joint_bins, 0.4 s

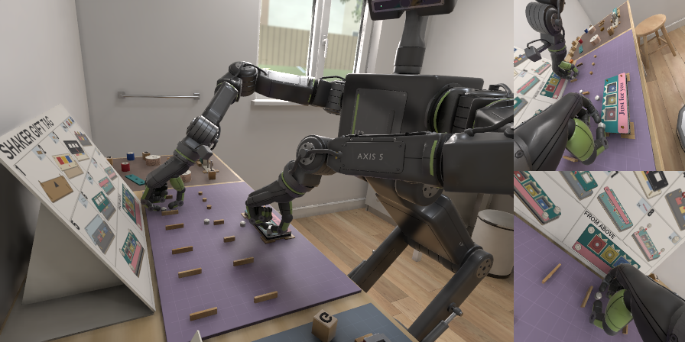R joints 101 29 -124 87 -118 46 -104, 606 -150 7, -1 -1 -100, 100 0 -1, 8, tips 17 30 107, 18 63 108, 7 43 74, -10 40 66, -22 39 60. L joints 89 45 -103 119 70 -43 20, 417 62 24, 1 0 -100, -49 87 0, 2, tips 18 -34 106, 19 -57 108, 6 -45 63, -10 -42 56, -22 -42 51. Torso joints 331. Base. Camera 683 567 345, -40 -86 -31, -91 40 5

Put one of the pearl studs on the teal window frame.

128 128 128 127 128 128 128 0 128 128 128 129 124 128 128 128 128 128 128 128 128 128 128 128 128 128 128 128 128 128 26 127 137 130 128 119 130 128 128 128 128 129 128 128 128 128 128 128 128 128
